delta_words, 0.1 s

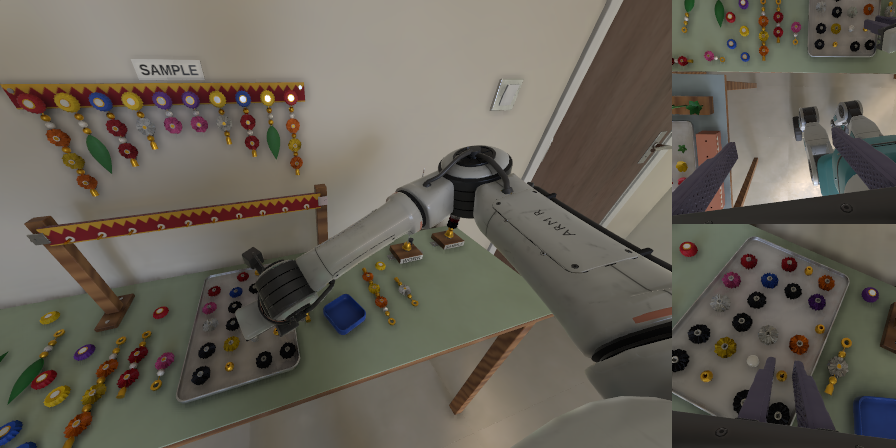R -140 456 302, -29 87 41, 81 0 58, 24. L -323 134 -32, 0 100 0, 90 0 43, 128. Head -26 33. Camera 512, 0 55 83, 100 0 0

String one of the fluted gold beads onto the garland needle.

R down 4 L tipaway 0 E501500
